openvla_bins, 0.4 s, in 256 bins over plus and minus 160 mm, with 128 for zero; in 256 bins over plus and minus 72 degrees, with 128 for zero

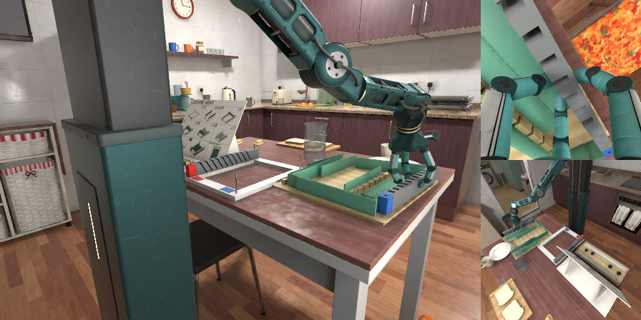R 485 63 769, 14 98 13, -35 17 -92, 26, tips 0 -17 150, 23 13 152, -17 10 151. Base. Camera 322, -2 -96 -26

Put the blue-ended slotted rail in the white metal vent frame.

119 79 118 128 127 128 18 128 131 126 124 126 124 133 126 124 128 128 128
